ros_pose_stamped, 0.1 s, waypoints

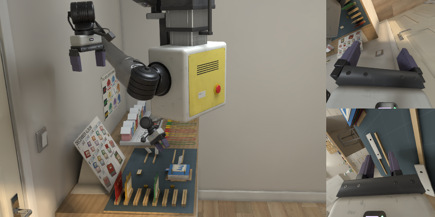R 394 -300 81, -67 -3 -74, 73 16 -67, 38. L 140 391 671, -3 -2 -100, -1 100 -1, 94. Base. Camera -829 1178 855, 61 -74 -27, -78 -63 -3
right_pose: {position: {x: 0.3937, y: -0.3000, z: 0.0807}, orientation: {x: -0.601, y: -0.713, z: 0.245, w: 0.266}}
right_gripper: {position: 0.0376}
left_pose: {position: {x: 0.1398, y: 0.3906, z: 0.6710}, orientation: {x: 0.004, y: -1.000, z: 0.007, w: 0.015}}
left_gripper: {position: 0.0940}
base: {forward: 0.0000, left: 0.0000, turn_left: 0.000}

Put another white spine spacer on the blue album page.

right_pose: {position: {x: 0.4322, y: -0.3205, z: 0.0836}, orientation: {x: -0.554, y: -0.794, z: 0.168, w: 0.183}}
left_pose: {position: {x: 0.1402, y: 0.3914, z: 0.6704}, orientation: {x: 0.004, y: -1.000, z: 0.007, w: 0.015}}
base: {forward: 0.0000, left: 0.0003, turn_left: 0.000}
